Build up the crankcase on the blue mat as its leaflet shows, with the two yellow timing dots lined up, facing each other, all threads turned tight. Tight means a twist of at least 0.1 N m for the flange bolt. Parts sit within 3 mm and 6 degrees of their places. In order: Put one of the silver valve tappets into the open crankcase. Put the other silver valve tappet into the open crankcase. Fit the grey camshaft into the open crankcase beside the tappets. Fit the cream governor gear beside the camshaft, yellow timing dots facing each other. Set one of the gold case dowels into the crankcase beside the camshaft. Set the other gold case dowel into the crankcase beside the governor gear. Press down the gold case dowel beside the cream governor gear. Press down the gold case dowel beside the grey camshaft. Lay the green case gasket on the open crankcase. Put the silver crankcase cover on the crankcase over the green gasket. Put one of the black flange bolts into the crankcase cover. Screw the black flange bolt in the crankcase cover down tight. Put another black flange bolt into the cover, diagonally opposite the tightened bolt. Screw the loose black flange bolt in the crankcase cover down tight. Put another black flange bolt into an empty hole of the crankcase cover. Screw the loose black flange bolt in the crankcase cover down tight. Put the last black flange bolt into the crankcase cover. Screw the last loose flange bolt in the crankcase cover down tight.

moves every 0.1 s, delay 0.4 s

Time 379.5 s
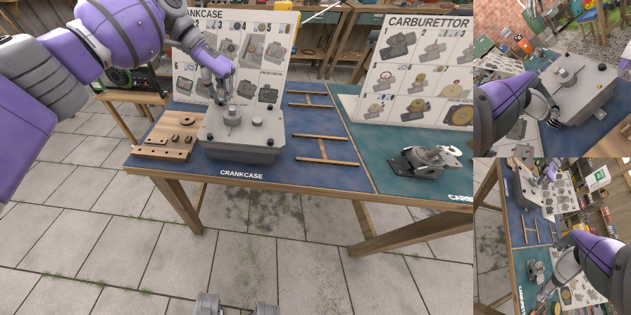C551 R604528276536591523446500584096t515488623i521606624m504606625r487607622e598486173 L490563355506600499408506539001t517464625i516442626m507455563r489457555e432526305

L500499500t500496499i501504499
L500499500500498500500t500501500i500499500
L500499500500495500500t500501500i499499500
L500499500500492500500t500502500i499498500
L500499500499485500500t500502500i499498500
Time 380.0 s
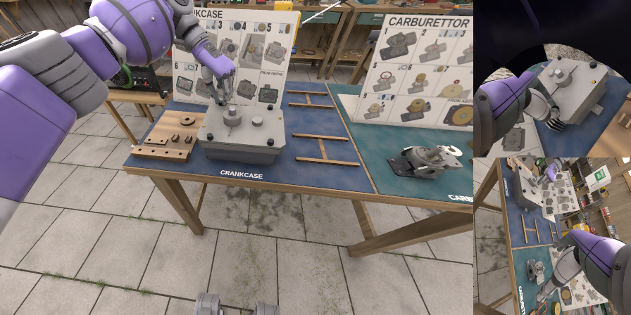C551 R604528276536591523446500584096t515488623i521606624m504606625r487607622e598486173 L490563354505600498412506547001t517465625i516442626m507455563r489457555e437525306

L499500500499476500500t500505499i499494499m500500502r500501502e469499491
L499500500500461500500t499504499i500496499m500502504r501502506
L499500499500450500500t499502499m500501504r501502508
L500500498500448499500m500501507r501502507e457487478
L500499499500452499500t499500500r500501505
